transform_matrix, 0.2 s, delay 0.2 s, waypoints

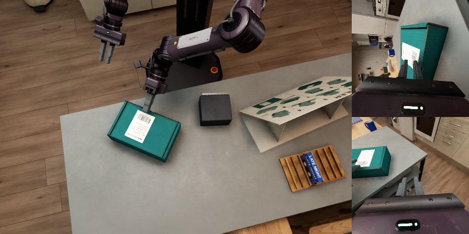R 427 -189 144, 79 -1 -62, -1 -100 0, 18. L 543 39 110, 86 -2 -50, -50 2 -86, 14. Base. Camera 839 279 1075, -30 -12 -95, -37 93 0
right matrix: 0.618 -0.013 0.786 0.427 -0.008 -1.000 -0.011 -0.189 0.786 0.000 -0.618 0.144; gripper: 0.018
left matrix: -0.029 -0.502 0.864 0.543 -1.000 0.017 -0.023 0.039 -0.003 -0.864 -0.503 0.110; gripper: 0.014
base: 0.000 0.000 0.000

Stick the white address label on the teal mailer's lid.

right matrix: 0.618 -0.014 0.786 0.427 -0.009 -1.000 -0.011 -0.190 0.786 0.000 -0.618 0.144
left matrix: -0.029 -0.550 0.835 0.547 -1.000 0.016 -0.024 0.039 0.000 -0.835 -0.550 0.113
